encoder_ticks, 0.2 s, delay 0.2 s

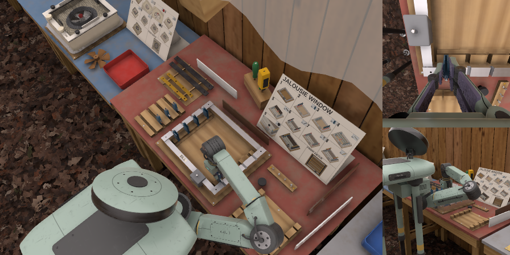R joints 64 105 -56 139 -54 99 -7, 475 51 98, 0 0 -100, 100 0 0, 11. Torso joints 586. Base. Camera 117 -482 1520, 25 47 -85, 77 -63 -12
2778,3245,1413,3632,1433,3173,1965,11,586,0,0,2048

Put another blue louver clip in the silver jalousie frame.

2782,3242,1410,3634,1430,3173,1961,0,585,0,0,2048
